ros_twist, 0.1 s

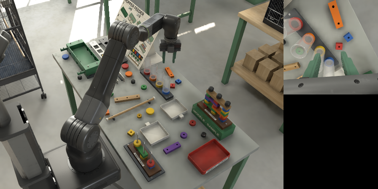R 681 275 160, -5 -7 -100, 88 -48 -1, 43. Base. Camera -89 -707 1143, 37 60 -71, 86 -51 1

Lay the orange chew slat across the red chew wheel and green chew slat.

twist: {linear: {x: 0.158, y: 0.140, z: -0.075}, angular: {x: 0.16, y: -0.09, z: 0.53}}
gripper: {position: 0.043}
cmd_vel: {linear: {x: 0.000, y: 0.000}, angular: {z: 0.00}}
